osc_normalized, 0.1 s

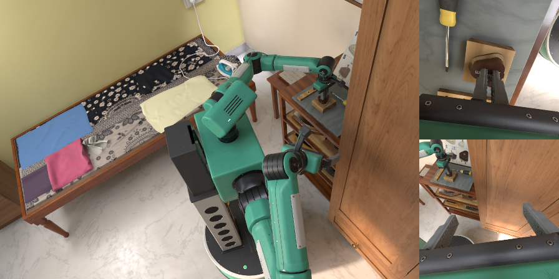R 285 -246 549, 68 39 -62, 61 -78 17, 110. L 602 320 91, 1 1 -100, -95 -30 -1, 7. Base. Camera 25 -734 1391, -4 62 -78, 95 -23 -23

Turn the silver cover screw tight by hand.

[0.000, 0.000, 0.000, 0.000, 0.000, 0.000, -1.00, 0.000, 0.000, 0.000, 0.005, 0.005, -0.317, 0.99, 0.000, 0.000, 0.000]
